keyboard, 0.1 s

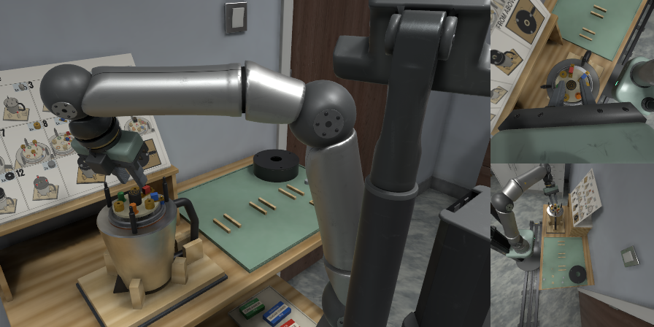R -215 347 629, 15 88 46, 95 1 -32, 28. Base. Camera 620, 0 45 89, 100 0 0

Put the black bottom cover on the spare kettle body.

> d12 f2 w22 k1 q2 j1
